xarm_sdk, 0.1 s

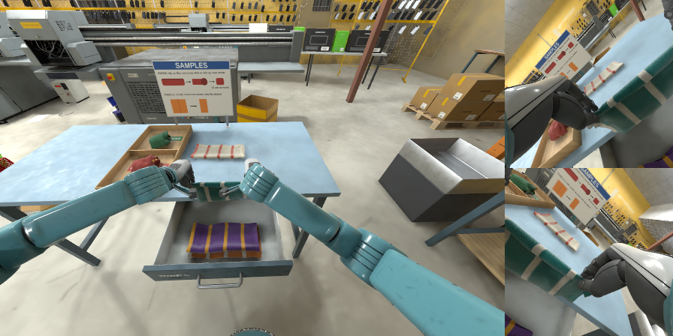R 557 3 953, 29 0 -96, 96 2 29, 1, tips 17 36 124, 22 53 126, 8 51 126. L 552 217 953, 29 1 -96, -96 -2 -29, 2, tips 14 -34 125, 22 -51 126, 6 -50 126. Base. Head 0 42. Camera 147 0 1383, 74 0 -67, 0 -100 0
right.set_servo_cartesian([556.8, 2.9, 952.7, 163.3, 0.1, 91.1])
right.set_gripper_position(11)
right.move_thumb(17.1, 35.7, 124.4)
right.move_index(21.8, 52.8, 125.9)
right.move_middle(8.4, 51.1, 126.0)
left.set_servo_cartesian([551.5, 216.9, 952.6, -163.3, 0.2, -88.7])
left.set_gripper_position(15)
left.move_thumb(14.3, -34.1, 124.6)
left.move_index(22.2, -51.2, 126.0)
left.move_middle(5.6, -50.3, 126.0)
base.move(0.0, 0.0, 0.0)
head.move(-0.1, 42.1)

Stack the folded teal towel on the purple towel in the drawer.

right.set_servo_cartesian([556.8, 2.7, 952.7, 163.3, 0.1, 91.1])
right.set_gripper_position(0)
right.move_thumb(19.9, 72.1, 106.2)
right.move_index(19.0, 28.3, 113.6)
right.move_middle(4.7, 37.8, 118.7)
left.set_servo_cartesian([551.5, 216.9, 952.7, -163.3, 0.2, -88.7])
left.set_gripper_position(0)
left.move_thumb(19.7, -71.2, 106.3)
left.move_index(18.3, -25.1, 112.1)
left.move_middle(4.9, -36.6, 118.3)
head.move(0.0, 42.0)
